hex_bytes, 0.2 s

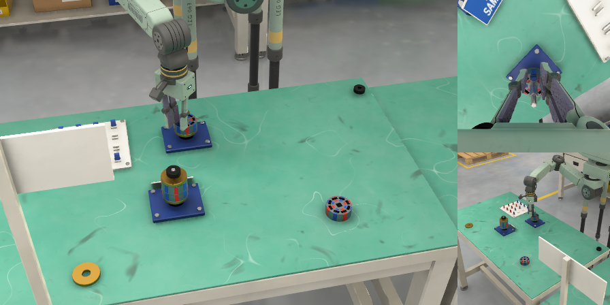R -132 1007 1251, 0 100 0, -83 0 55, 23. Base. Camera 1088, 0 67 75, 100 0 0

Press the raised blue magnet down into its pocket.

7FE8147B5800800800CEA800800800
